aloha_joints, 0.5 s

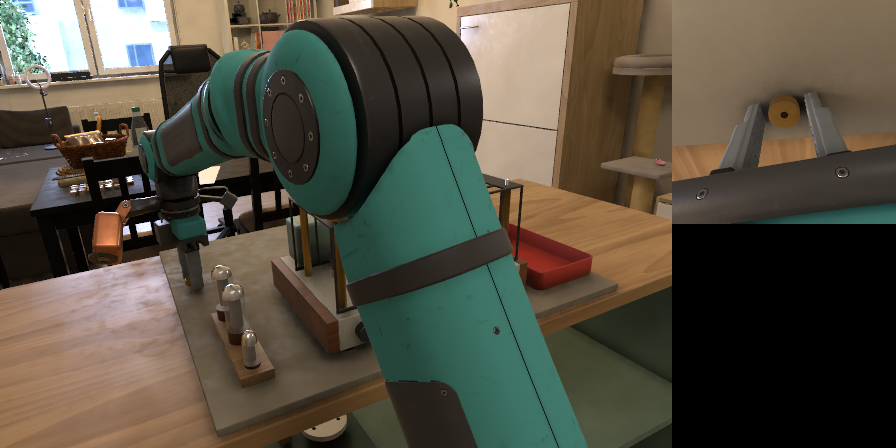R joints 14 25 80 0 74 -90, 875 -196 28, 0 0 -100, -97 23 0, 38. Camera 146 177 399, 65 -67 -35, -73 -68 -6
[0.237, 0.438, 1.402, 0.004, 1.297, -1.577, 0.35]

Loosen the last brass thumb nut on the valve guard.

[0.258, 0.332, 1.401, 0.005, 1.405, -1.313, 0.35]
